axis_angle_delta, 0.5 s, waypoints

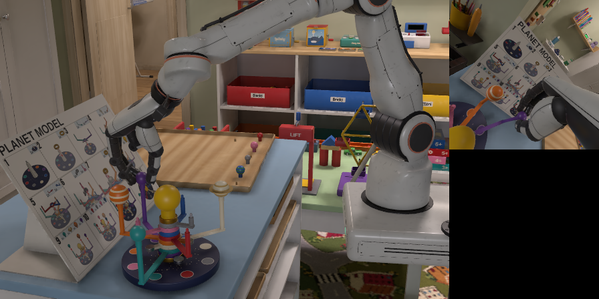R 629 246 147, -4 -20 -98, 98 -18 0, 18, tips 21 45 177, 34 84 178, 8 86 178, -15 61 80, -31 59 72. Base. Camera 268 1311 590, 16 -93 -33, -99 -16 -2

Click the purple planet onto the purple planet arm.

position: 0.0 -0.2 0.2; rotation: -0.11 0.73 -0.67 0.3; gripper: 1.9; thumb: 0.1 -0.1 0.0; index: 0.0 0.1 0.0; middle: 0.0 0.1 0.0; ring: 0.0 0.0 0.0; little: 0.1 0.0 0.0
base: 0.0 0.0 0.0
